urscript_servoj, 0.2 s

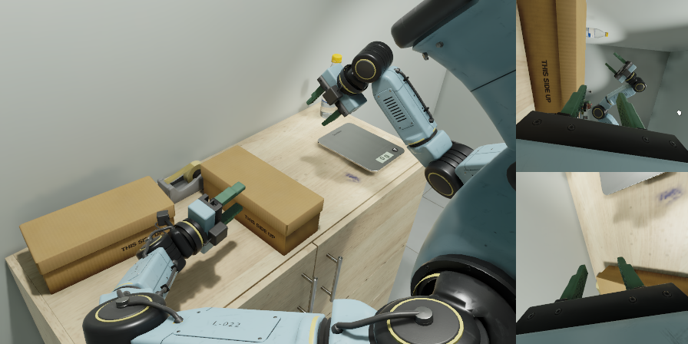R joints 40 23 -9 101 24 -102 -78, 575 -299 218, 58 1 -82, -81 -3 -58, 55. L joints 71 35 -105 75 23 48 -50, 513 31 160, 12 -99 4, -14 2 99, 55. Torso joints 362. Camera -23 504 782, 56 -56 -61, -69 -72 2
servoj([0.7054, 0.3947, -0.1645, 1.7679, 0.4258, -1.7722, -1.3698]) # right
rq_move(127) # right
servoj([1.2311, 0.6055, -1.8248, 1.3026, 0.4032, 0.8356, -0.8811]) # left
rq_move(127) # left
set_torso([0.362])

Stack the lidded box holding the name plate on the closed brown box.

servoj([1.2307, 0.5133, -1.9001, 1.1790, 0.3778, 0.9239, -0.7590]) # left
